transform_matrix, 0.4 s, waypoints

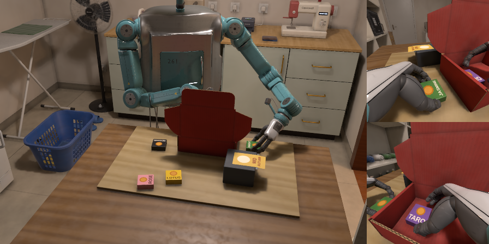R 421 115 59, 21 61 -77, 95 -31 1, 66, tips 15 6 125, 21 87 125, 4 88 125. L 466 265 34, -18 -62 -77, -96 28 0, 54, tips 16 -12 124, 21 -80 125, 4 -81 125. Base. Camera 1666 -152 834, -87 9 -49, 10 99 0
right matrix: 0.235 0.950 0.206 0.421 0.730 -0.312 0.608 0.115 0.641 0.008 -0.767 0.059; gripper: 0.066; thumb: 0.015 0.006 0.125; index: 0.021 0.087 0.125; middle: 0.004 0.088 0.125
left matrix: -0.213 -0.961 -0.176 0.466 -0.736 0.276 -0.618 0.265 0.642 -0.002 -0.766 0.034; gripper: 0.054; thumb: 0.016 -0.012 0.124; index: 0.021 -0.080 0.125; middle: 0.004 -0.081 0.125
base: 0.000 0.000 0.000

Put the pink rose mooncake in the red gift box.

right matrix: 0.214 0.949 0.231 0.374 0.709 -0.313 0.631 0.007 0.671 0.028 -0.741 0.129; gripper: 0.077; thumb: 0.015 0.001 0.124; index: 0.021 0.093 0.125; middle: 0.004 0.093 0.125
left matrix: -0.213 -0.961 -0.176 0.467 -0.737 0.276 -0.617 0.266 0.641 -0.002 -0.767 0.040; gripper: 0.039; thumb: 0.016 -0.022 0.124; index: 0.020 -0.072 0.124; middle: 0.004 -0.077 0.124
